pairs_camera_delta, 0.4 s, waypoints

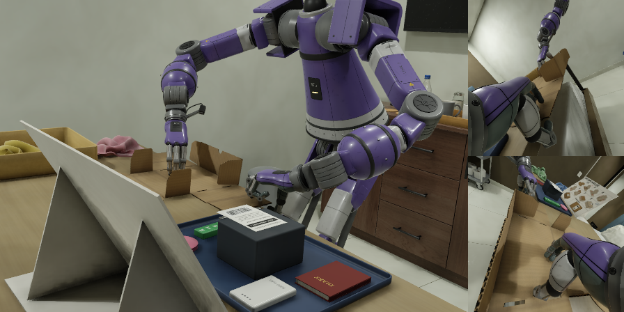R -158 36 1439, -5 97 24, 11 25 -96, 65, tips 15 6 124, 21 87 125, 4 85 125, -12 88 122. L 62 124 1231, -41 80 44, 74 57 -35, 26, tips 16 -19 106, 16 -75 107, 7 -43 74, -10 -40 66. Base. Camera 417, 4 -97 -25

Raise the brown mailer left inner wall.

R: position x=+0 y=+9 z=+6 rotation rx=+0.5 ry=+0.1 rz=-0.1 grip=-1 thumb thumb_x=+0 thumb_y=+2 thumb_z=+0 index index_x=+0 index_y=-2 index_z=+0 middle middle_x=+0 middle_y=+1 middle_z=+0 ring ring_x=+0 ring_y=+0 ring_z=+0 | L: position x=-9 y=-43 z=+0 rotation rx=+2.8 ry=-0.9 rz=+3.9 grip=+1 thumb thumb_x=+0 thumb_y=+0 thumb_z=+0 index index_x=+0 index_y=+0 index_z=+0 middle middle_x=+0 middle_y=+0 middle_z=+0 ring ring_x=+0 ring_y=+0 ring_z=+0 | base forward=+0 left=+0 turn_left=+0.0
